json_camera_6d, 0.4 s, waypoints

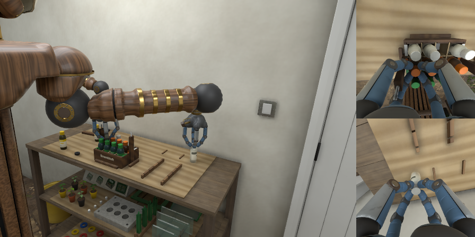R 91 144 1320, -5 95 31, -6 -31 95, 21, tips 0 -19 180, 20 0 180, 0 22 180, -21 0 180. L -409 107 1335, 3 96 27, 95 -11 29, 25, tips 0 22 177, 23 0 178, 0 -23 178, -22 0 178. Base. Camera 1497, 5 -95 -30
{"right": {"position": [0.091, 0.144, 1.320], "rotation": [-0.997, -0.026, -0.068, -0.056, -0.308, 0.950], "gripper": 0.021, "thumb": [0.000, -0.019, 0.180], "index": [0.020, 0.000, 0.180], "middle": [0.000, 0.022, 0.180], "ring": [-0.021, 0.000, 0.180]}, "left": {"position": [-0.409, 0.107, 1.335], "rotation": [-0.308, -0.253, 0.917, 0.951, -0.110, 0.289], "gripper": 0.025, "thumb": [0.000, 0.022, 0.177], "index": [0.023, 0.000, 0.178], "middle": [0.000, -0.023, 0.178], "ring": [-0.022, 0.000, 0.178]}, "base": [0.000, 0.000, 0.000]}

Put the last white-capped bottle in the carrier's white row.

{"right": {"position": [0.091, 0.137, 1.317], "rotation": [-0.997, -0.026, -0.067, -0.056, -0.302, 0.952], "gripper": 0.004, "thumb": [0.000, -0.003, 0.171], "index": [0.000, -0.001, 0.167], "middle": [0.000, 0.000, 0.167], "ring": [0.001, 0.000, 0.167]}, "left": {"position": [-0.408, 0.098, 1.333], "rotation": [-0.308, -0.253, 0.917, 0.951, -0.100, 0.292], "gripper": 0.030, "thumb": [0.000, 0.024, 0.178], "index": [0.025, 0.000, 0.178], "middle": [0.000, -0.025, 0.178], "ring": [-0.025, 0.000, 0.178]}, "base": [0.000, 0.000, 0.000]}
